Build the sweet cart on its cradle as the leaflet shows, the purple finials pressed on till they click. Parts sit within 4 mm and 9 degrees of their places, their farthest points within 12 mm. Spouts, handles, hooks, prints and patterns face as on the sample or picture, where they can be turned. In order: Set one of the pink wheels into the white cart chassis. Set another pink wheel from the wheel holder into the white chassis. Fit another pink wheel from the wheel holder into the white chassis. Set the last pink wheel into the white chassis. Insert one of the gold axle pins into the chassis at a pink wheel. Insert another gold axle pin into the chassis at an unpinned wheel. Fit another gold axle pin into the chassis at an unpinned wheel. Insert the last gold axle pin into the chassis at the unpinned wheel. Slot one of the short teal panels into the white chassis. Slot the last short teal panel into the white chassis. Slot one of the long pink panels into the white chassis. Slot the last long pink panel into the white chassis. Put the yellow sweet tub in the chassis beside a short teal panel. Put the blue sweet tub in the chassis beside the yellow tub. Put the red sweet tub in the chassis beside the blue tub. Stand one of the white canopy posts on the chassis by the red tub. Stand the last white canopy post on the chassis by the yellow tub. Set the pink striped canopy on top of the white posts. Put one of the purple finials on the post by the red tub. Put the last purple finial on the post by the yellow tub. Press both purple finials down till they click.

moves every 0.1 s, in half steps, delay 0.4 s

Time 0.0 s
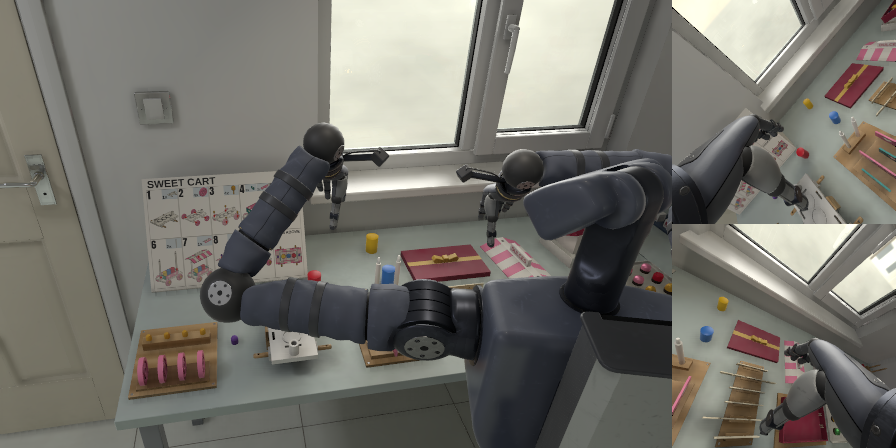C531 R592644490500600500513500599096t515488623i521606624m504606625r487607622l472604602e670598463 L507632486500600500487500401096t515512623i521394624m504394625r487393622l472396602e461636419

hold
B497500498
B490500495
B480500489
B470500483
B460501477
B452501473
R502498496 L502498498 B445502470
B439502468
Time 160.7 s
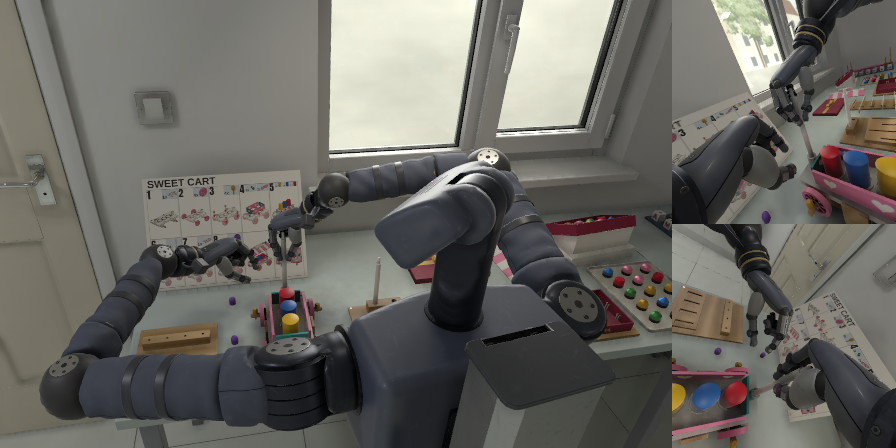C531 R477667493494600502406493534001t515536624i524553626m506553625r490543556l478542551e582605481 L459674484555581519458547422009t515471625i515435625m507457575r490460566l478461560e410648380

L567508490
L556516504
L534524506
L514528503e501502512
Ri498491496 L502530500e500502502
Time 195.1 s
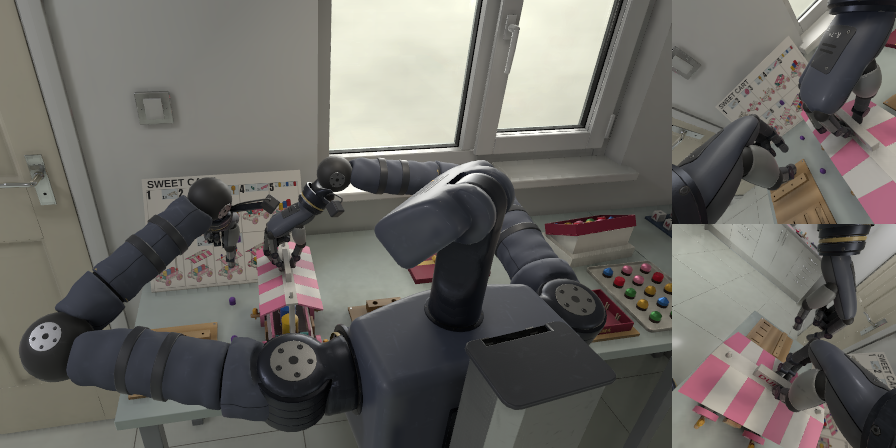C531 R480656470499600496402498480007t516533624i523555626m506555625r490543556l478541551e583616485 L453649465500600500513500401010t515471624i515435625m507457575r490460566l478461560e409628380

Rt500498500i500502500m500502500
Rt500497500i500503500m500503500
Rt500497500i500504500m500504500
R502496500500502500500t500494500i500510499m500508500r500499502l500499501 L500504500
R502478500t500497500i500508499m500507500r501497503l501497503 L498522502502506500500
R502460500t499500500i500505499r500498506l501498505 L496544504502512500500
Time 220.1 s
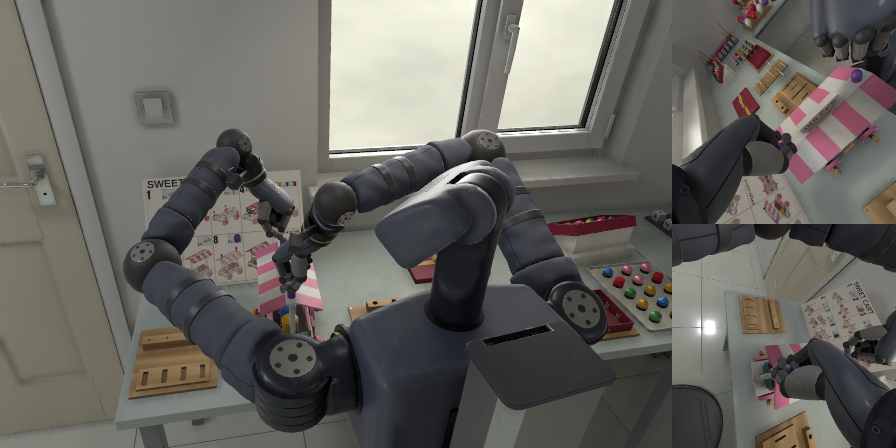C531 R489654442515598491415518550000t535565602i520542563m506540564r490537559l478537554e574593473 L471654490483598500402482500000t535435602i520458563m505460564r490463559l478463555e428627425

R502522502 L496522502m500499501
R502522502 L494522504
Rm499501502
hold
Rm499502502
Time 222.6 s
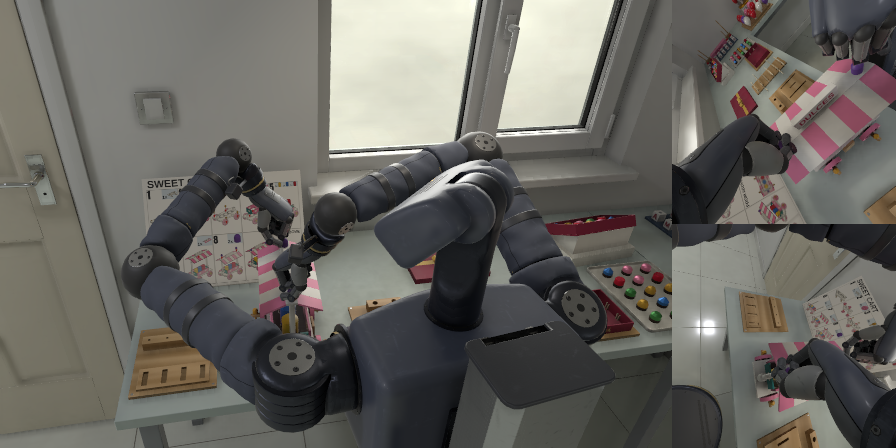C531 R489656442515598491415517550000t535565602i520542563m505543568r490538559l478537554e573593473 L470656490483599501401483500000t535435602i520458563m506457568r490463559l478463555e428628425

R591480550507482516500 L436484468503468486500e460506431
R591482548507484514500 L434486466505468486500e462504427
R585482545505484514500 L432484464505468488500
R570486538503486512500 L434486466505470488500
R550490529501490508500 L438486470505472488500
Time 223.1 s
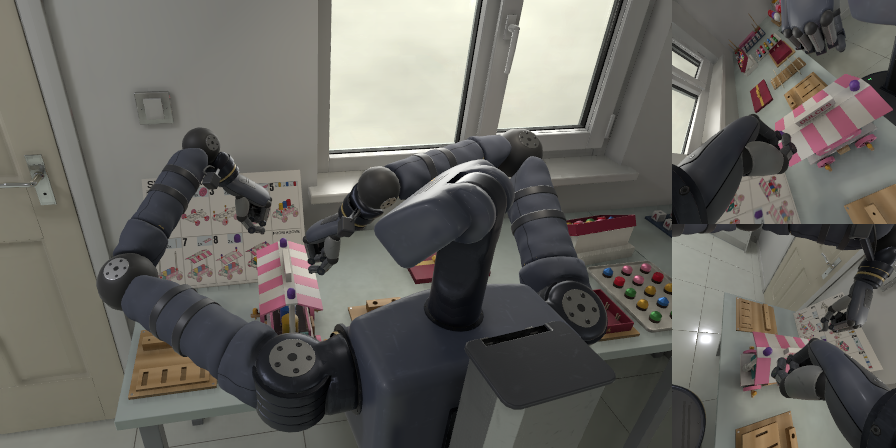C531 R504646451505600498408505539000t535565602i520542563m505541564r490538559l478537554e598594478 L459646485493600498403493477000t535435602i520458563m506459565r490463559l478463555e420627414

R527496518502494504500 L447490475505476490500
L461494480504482494500
R500500500 L479498489502490496500
hold
L500500500
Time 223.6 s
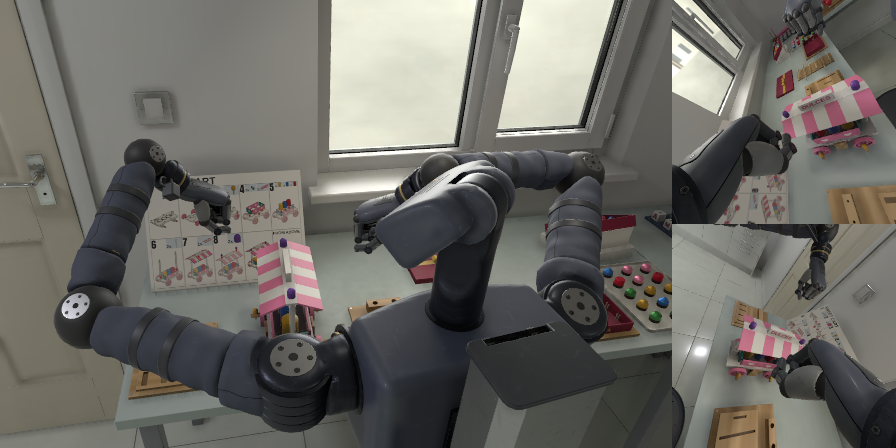C531 R524641462492600502404492527000t535565602i520542563m505540564r490538559l478537554e628605478 L442642476505600503414505450000t535435602i520458563m506460564r490463559l478463555e412629395

hold
hold
Lt499503503i500504507m500500501
Lt499516514i500504532m500501516r500502508l500501502
Lt491544524i501482556m499484546r499499533l502505515
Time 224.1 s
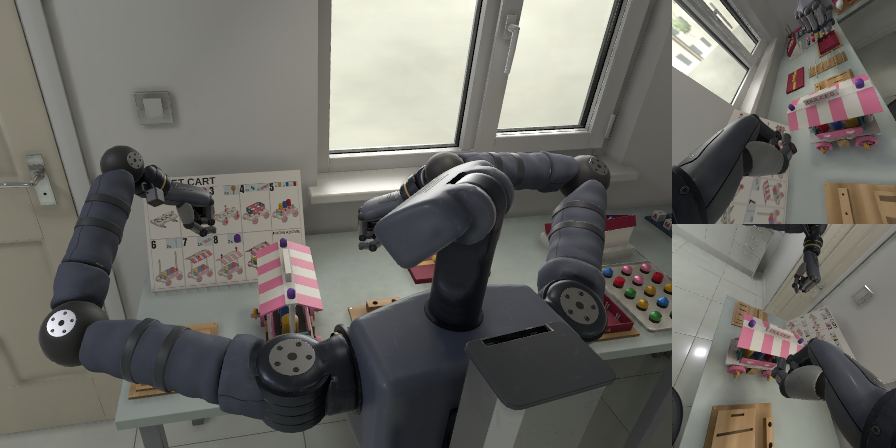C531 R525641463491600502404491526000t535565602i520542563m505540564r490538559l478537554e630606477 L437641473508600505419509443000t535435602i520458563m506460564r490463559l478463555e411630389

Lt485563519i504441555m499457557r496465560l499489544
Lt487558508i502436533m499436543r498440554l493453551
Lt487538498i500452505m499447517r498432529l492433532
Lt492518496i498481496l495443505
Lm500489499l499474494
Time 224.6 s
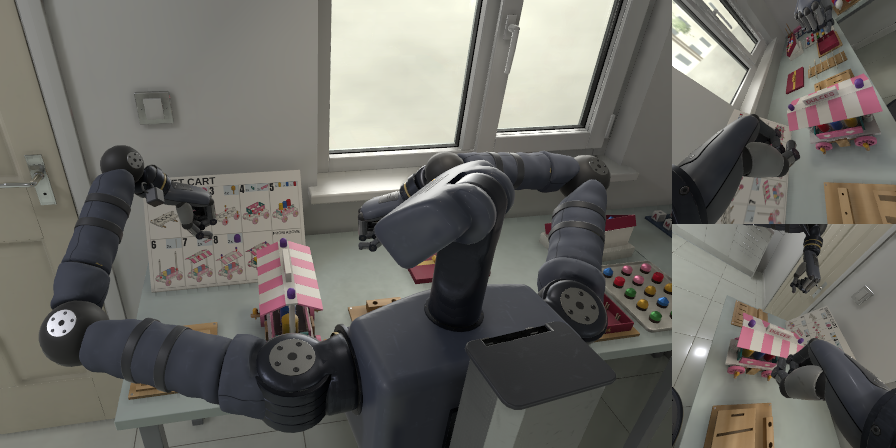C531 R525641463491600502404491526000t534565602i520542563m505540564r490538559l478537554e630606477 L437641473508600505419509443000t535452616i520464593m506461583r490466569l479465559e411630389

Lt498503499m500496500r500494499l501492496
Lr500498499l500496498
Rt500499501i500497504m500500501 Ll500498499
Rt499486512i500492524m500498512r500498504l500500501
Rt497460523i501512553m500510541r500497524l502495511 Ll500499499
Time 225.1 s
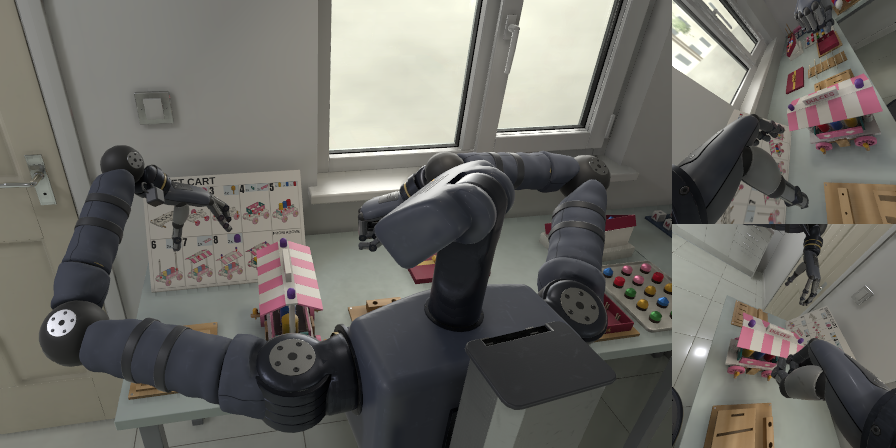C531 R525641463491600502404491526000t534565602i520542563m505540564r490538559l478537554e630606477 L437641473508600505418509443096t515511623i521398625m504396625r488395622l472400605e411630390

Rt487439521i502550559m499541557r498526557l499506540 Ll500499499
Rt487442510i503566540m499565547r497556558l495540553 Ll500498499
Rt486459499i500555509m499557522r497570537l491569536
Rt490479496m499530504r499544509l496558511
Rt493491497i499509497m500511499r500520498l498532494
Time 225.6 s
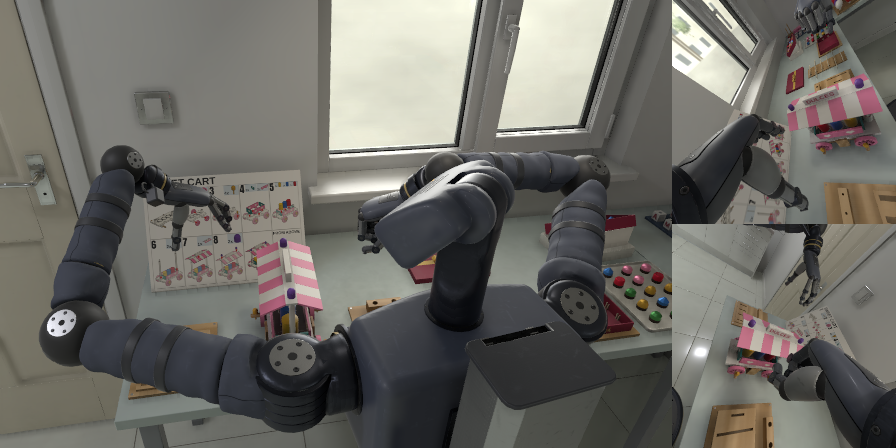C531 R525641463491600502404491526000t535550615i520534586m505538578r491534565l479536557e630606477 L437641473508600505418509443096t515512623i521398625m504394625r487393621l472397603e411630390

Rr500509498l500512494
hold
Ri500503499
Rm500501500
hold
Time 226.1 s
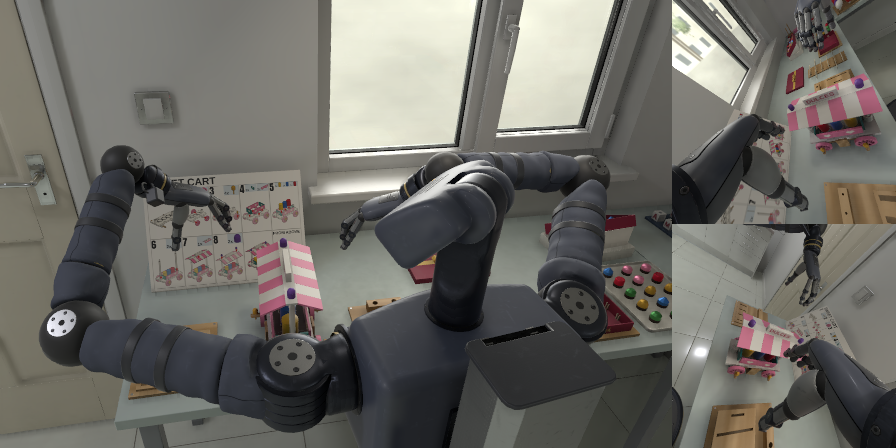C531 R525641463491600502404491526096t516489624i521603625m504603626r487600623l473598605e630606477 L437641473508600505419509443096t515512623i521398625m504394625r487393621l472395602e411630389

hold
hold
hold
hold
hold
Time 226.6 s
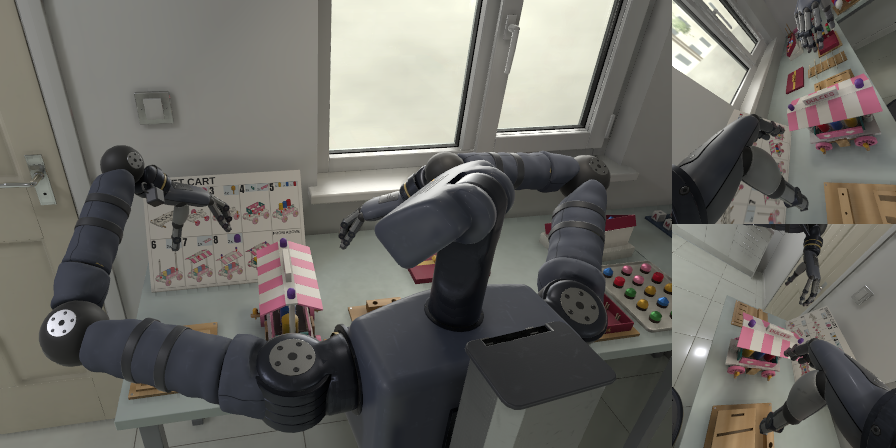C531 R525641463491600502404491526096t515488623i521605625m504606625r487607621l473602604e630606477 L437641473508600505419509443096t515512623i521398625m504394625r487393621l472395602e411630389

hold
hold
hold
hold
hold
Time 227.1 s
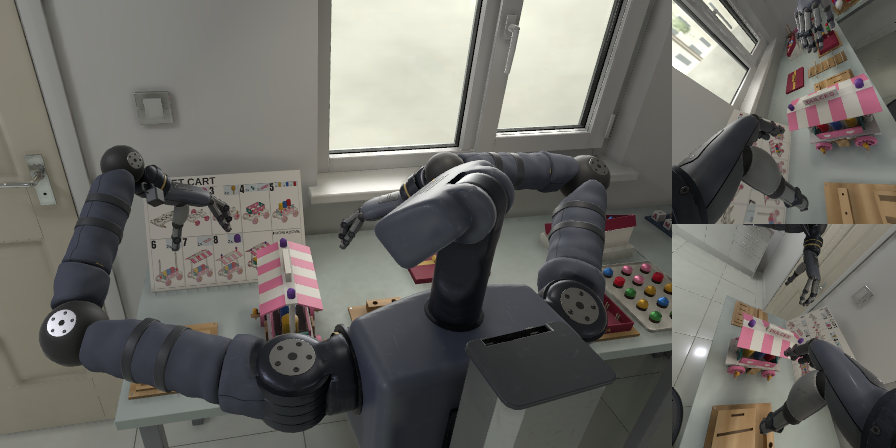C531 R525641463491600502404491526096t515488623i521605625m504606625r487607621l473602604e630606477 L437641473508600505419509443096t515512623i521398625m504394625r487393621l472395602e411630389

hold
hold
hold
hold
hold
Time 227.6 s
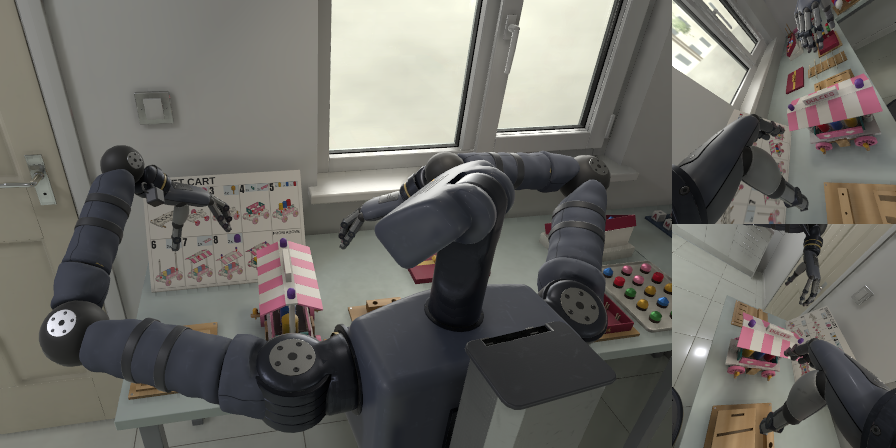C531 R525641463491600502404491526096t515488623i521605625m504606625r487607621l473602604e630606477 L437641473508600505419509443096t515512623i521398625m504394625r487393621l472395602e411630389

done
